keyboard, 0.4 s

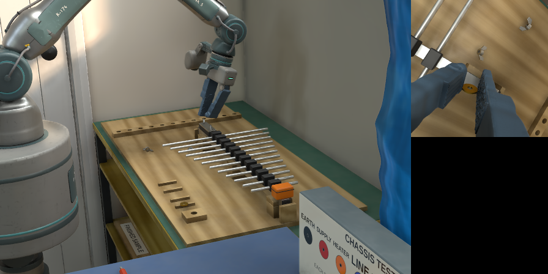R -28 583 1868, -33 94 -5, -58 -16 80, 18. Base. Camera 707, -2 33 94, 100 5 0

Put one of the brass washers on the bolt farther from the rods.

> a8 r3 w9 k20 q27 j11 x3
